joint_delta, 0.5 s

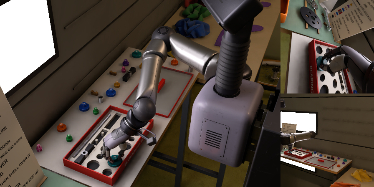R joints 97 24 70 133 43 62 -103, 343 99 40, 5 -2 -100, 70 72 2, 13, tips 13 24 104, 20 48 105, 6 52 106, -9 36 48. Torso joints 808. Base. Camera -88 762 914, 36 -70 -61, -89 -46 0

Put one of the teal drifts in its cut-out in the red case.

R484497496493483501500487t500508498i500498500m499495498r500500500 T499 B500500500
